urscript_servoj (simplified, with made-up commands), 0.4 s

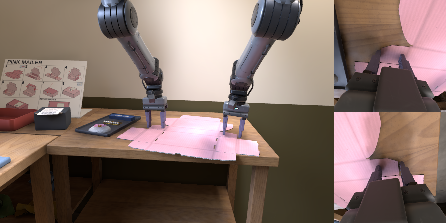R joints -1 -7 -9 63 8 -63 3, 366 -123 814, 0 6 -100, 0 -100 -6, 52. L joints -3 -6 2 67 5 -64 -7, 365 195 814, 0 -7 -100, 0 -100 7, 53. Torso joints 705. Base. Camera -635 -127 1130, 94 26 -24, 27 -96 2
right: servoj([-0.0211, -0.1232, -0.1641, 1.1081, 0.1360, -1.0943, 0.0444])
right: rq_move(114)
left: servoj([-0.0502, -0.1094, 0.0301, 1.1676, 0.0933, -1.1138, -0.1150])
left: rq_move(112)
set_torso([0.705])
set_base([0.000, 0.000, 0.0000])

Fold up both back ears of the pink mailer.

right: servoj([-0.0214, -0.1306, -0.1579, 1.1030, 0.1257, -1.0885, 0.0425])
right: rq_move(115)
left: servoj([-0.0454, -0.1197, 0.0212, 1.1563, 0.0974, -1.1109, -0.1099])
left: rq_move(114)
